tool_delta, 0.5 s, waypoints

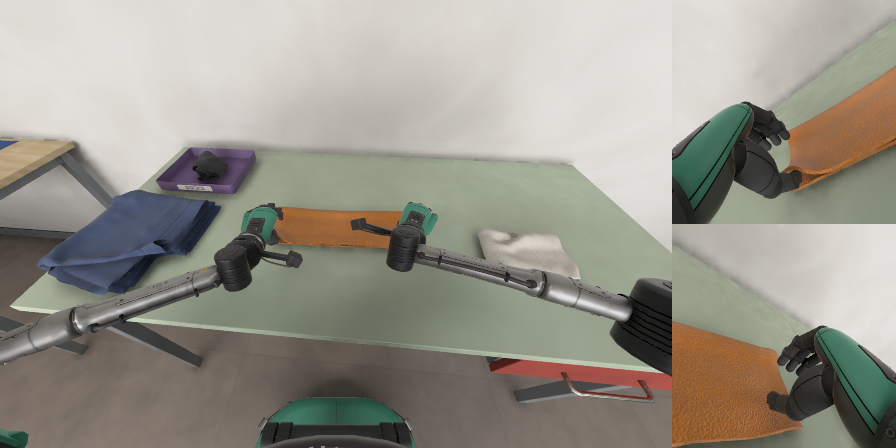R 197 451 408, 23 89 40, 44 -46 77, 36, tips 15 21 124, 21 72 125, 4 72 125, -13 72 121, -28 74 109. L -158 451 403, 2 84 54, -3 54 -84, 43, tips 15 -18 124, 21 -76 126, 4 -76 125, -13 -75 122, -28 -77 109. Base. Head 0 40. Camera 1295, 0 73 68, 100 0 0

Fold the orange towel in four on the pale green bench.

R500505500500500500499t500500500i500500500m500500500r500500500l500500500 L499506491500500500499t500500500i500500500m500500500r500500500l500499500 B500500500 E499500
